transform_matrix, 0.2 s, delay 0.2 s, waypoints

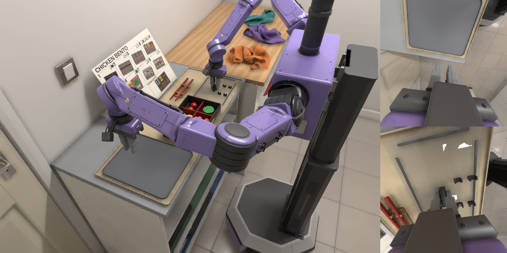R 440 -161 30, 0 0 -100, -100 1 0, 16. L 475 482 215, 0 0 -100, -100 1 0, 18. Base. Camera 34 916 850, 34 -64 -69, -90 -43 -4
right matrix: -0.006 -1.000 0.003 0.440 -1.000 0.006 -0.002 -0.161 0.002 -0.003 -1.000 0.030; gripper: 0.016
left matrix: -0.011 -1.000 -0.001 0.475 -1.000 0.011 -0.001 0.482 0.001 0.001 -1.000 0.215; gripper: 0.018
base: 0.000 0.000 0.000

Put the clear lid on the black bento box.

right matrix: -0.013 -1.000 0.004 0.439 -1.000 0.013 -0.004 -0.160 0.004 -0.004 -1.000 0.063; gripper: 0.000
left matrix: -0.011 -1.000 -0.001 0.476 -1.000 0.011 -0.001 0.483 0.001 0.001 -1.000 0.215
base: 0.000 0.000 0.001
